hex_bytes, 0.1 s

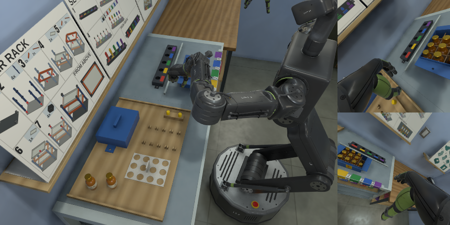R 462 611 1262, 0 100 0, -88 0 48, 96, tips 15 -12 123, 21 106 124, 4 106 125, -13 107 122, -28 104 102. L 46 798 896, -4 100 5, 75 7 -65, 38, tips 15 -20 124, 24 -73 126, 6 -73 125, -10 -40 66, -21 -39 59. Base. Camera 1778, 0 75 66, 100 0 0

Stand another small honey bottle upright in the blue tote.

8047FF7FE8008008000008008008008008008008008008008008008008008008006D08347F27EC7FF7AB9B0800800800800800800800800800800800800800800800800800800
